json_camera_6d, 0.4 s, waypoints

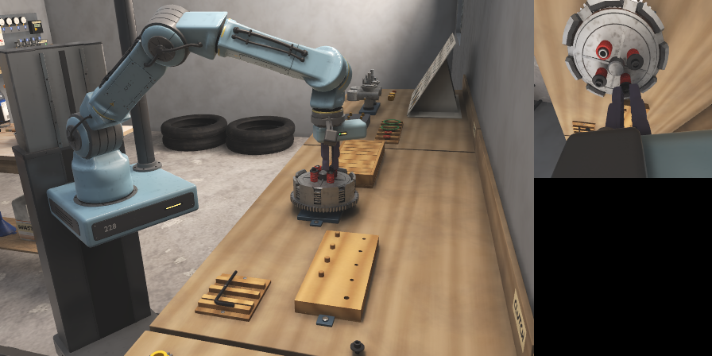R 130 -30 1044, 6 93 36, 98 -11 13, 9. Base. Camera 460, -5 -93 -35
{"arm": {"position": [0.130, -0.030, 1.044], "rotation": [-0.163, -0.344, 0.925, 0.985, -0.112, 0.132], "gripper": 0.009}, "base": [0.000, 0.000, 0.000]}

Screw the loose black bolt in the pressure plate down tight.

{"arm": {"position": [0.131, -0.031, 1.048], "rotation": [0.618, -0.309, 0.723, 0.784, 0.176, -0.595], "gripper": 0.000}, "base": [0.000, 0.000, 0.000]}
